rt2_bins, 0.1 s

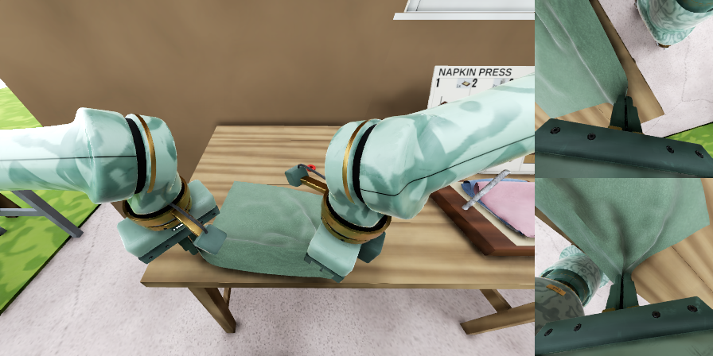R 383 -108 58, 9 -1 -100, 78 -62 8, 2. L 415 117 57, 11 -1 -99, -64 76 -8, 2. Base. Head -3 41. Camera 248 -4 358, 75 -4 -66, -5 -100 0

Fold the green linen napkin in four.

0 128 128 127 127 130 126 250 127 128 126 129 130 126 249 128 128 128 128 128
